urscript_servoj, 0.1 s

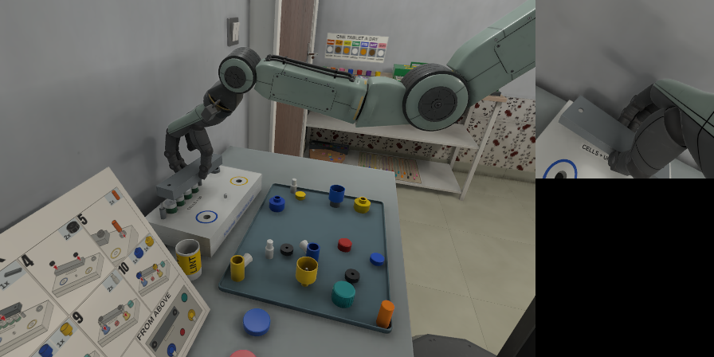R joints 4 40 60 -9 -64 14, 831 -58 942, -1 0 -100, 96 -29 -1, 39, tips 20 27 149, 30 85 150, 8 85 150, -14 52 68. Torso joints 727. Base. Camera 581 572 1291, 10 -87 -49, -99 -13 4
servoj([0.0642, 0.6930, 1.0476, -0.1537, -1.1246, 0.2487])
rq_move(169)
set_thumb([0.020, 0.027, 0.149])
set_index([0.030, 0.085, 0.150])
set_middle([0.008, 0.085, 0.150])
set_ring([-0.014, 0.052, 0.068])
set_torso([0.727])
set_base([0.000, 0.000, 0.0000])

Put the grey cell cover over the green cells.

servoj([0.0753, 0.7688, 0.8831, -0.0998, -1.0132, 0.1744])
rq_move(202)
set_thumb([0.021, 0.043, 0.145])
set_index([0.030, 0.078, 0.149])
set_middle([0.008, 0.077, 0.148])
set_base([0.000, 0.000, 0.0001])
